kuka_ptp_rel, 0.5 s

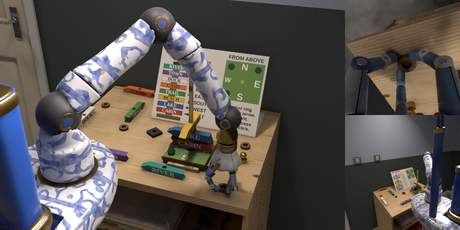R joints 31 55 -28 104 46 33 -134, 333 -364 774, 0 0 -100, 71 71 0, 29, tips 0 -19 143, 22 9 145, -23 9 145. Torso joints 558. Base. Camera -708 -616 1666, 80 32 -51, 37 -93 -2

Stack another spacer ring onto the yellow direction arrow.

PTP_REL {A1 -1.14, A2 -2.29, A3 -1.38, A4 0.86, A5 -1.52, A6 1.54, A7 1.26}
GRIP(14.5)
